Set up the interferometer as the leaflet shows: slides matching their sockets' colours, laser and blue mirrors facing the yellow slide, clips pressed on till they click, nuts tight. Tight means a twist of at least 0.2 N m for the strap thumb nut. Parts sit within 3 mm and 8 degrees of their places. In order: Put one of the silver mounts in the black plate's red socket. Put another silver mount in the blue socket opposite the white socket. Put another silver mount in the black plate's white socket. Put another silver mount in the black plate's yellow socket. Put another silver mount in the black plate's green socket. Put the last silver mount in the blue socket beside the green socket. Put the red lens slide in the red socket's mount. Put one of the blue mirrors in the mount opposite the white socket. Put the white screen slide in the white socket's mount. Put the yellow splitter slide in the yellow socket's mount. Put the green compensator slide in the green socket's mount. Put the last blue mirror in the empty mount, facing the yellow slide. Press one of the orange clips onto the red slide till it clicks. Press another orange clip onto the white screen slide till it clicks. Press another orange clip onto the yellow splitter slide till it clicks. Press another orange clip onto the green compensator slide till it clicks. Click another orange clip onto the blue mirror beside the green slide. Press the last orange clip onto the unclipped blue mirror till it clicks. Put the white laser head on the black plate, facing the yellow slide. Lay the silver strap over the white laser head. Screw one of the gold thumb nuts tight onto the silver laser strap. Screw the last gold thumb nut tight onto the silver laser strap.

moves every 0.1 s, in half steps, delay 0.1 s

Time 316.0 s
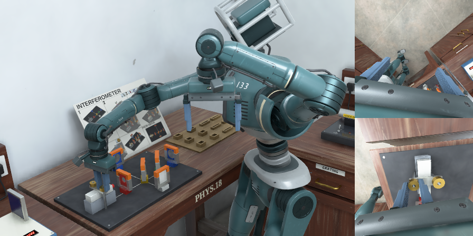C522 R417712626500600500424500566025e458652689 L512619531499600500401499513110e579599526

R500498500498612500500
R500498500500612500500
R500498500500612500500
R500498500500612500500
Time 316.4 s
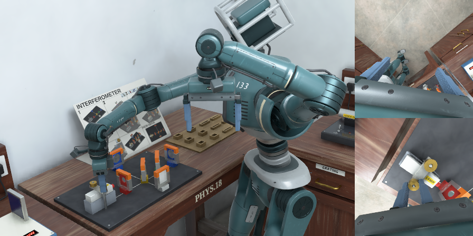C522 R417712626500600500498500600025e458654689 L512619531499600500401499513110e579599526

R500498500500610500500
R500498502498610500500
R500498502498612500500
R500498502500612500500
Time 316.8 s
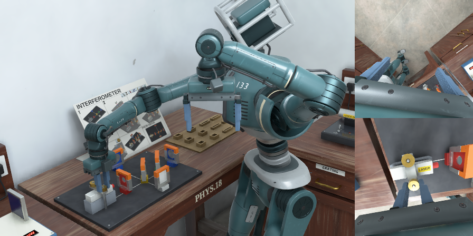C522 R417712626500600500572500569025e459655689 L512619531499600500401499513110e579599526

R500498502500610500500
R500498502500610500500
R500498502500594500500
R502498502500552500500
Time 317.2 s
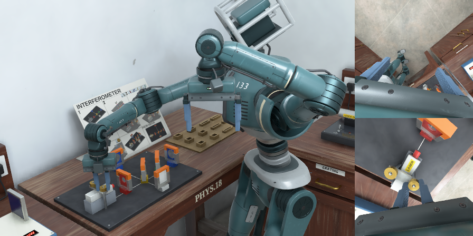C522 R417712626500600500600500493025e459656689 L512619531499600500401499513110e579599526

hold
hold
R502498502500500500510
R502498502500500500508
